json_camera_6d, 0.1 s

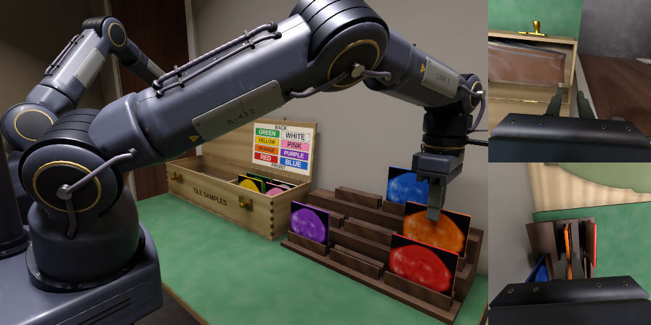R 368 97 572, 4 97 25, -73 20 -66, 7. L -239 -74 1192, 18 90 39, -69 -17 71, 28. Base. Camera 412, -3 -97 -25
{"right": {"position": [0.368, 0.097, 0.572], "rotation": [0.684, 0.159, -0.712, -0.728, 0.196, -0.657], "gripper": 0.007}, "left": {"position": [-0.239, -0.074, 1.192], "rotation": [-0.705, 0.395, -0.590, -0.686, -0.168, 0.708], "gripper": 0.028}, "base": [0.000, 0.000, 0.000]}

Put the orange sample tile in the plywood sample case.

{"right": {"position": [0.368, 0.097, 0.572], "rotation": [0.684, 0.160, -0.711, -0.728, 0.203, -0.655], "gripper": 0.004}, "left": {"position": [-0.239, -0.074, 1.192], "rotation": [-0.705, 0.394, -0.590, -0.686, -0.166, 0.708], "gripper": 0.028}, "base": [0.000, 0.000, 0.000]}
